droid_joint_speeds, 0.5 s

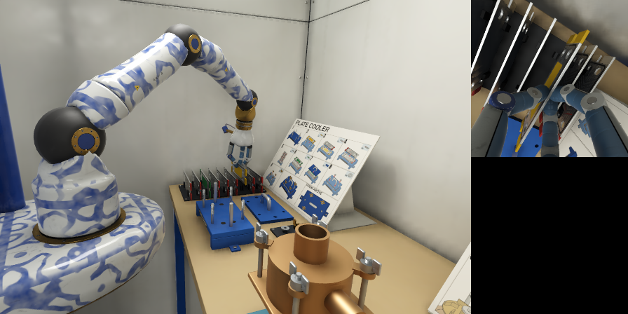R joints -20 49 -1 72 13 53 28, 614 237 946, 5 20 -98, 96 -28 -1, 0, tips 0 -9 146, 6 4 145, -5 4 146. Torso joints 576. Base. Camera 24 -568 1232, 56 79 -25, 82 -57 2

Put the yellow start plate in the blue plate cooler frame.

[0.28, -0.09, 0.00, -0.10, 0.03, 0.84, -0.10, 0.84, 0.000, 0.000, 0.000, 0.000, 0.000, 0.000, 0.000, 0.000, 0.000, 0.000, 0.000, 0.000, 0.000]
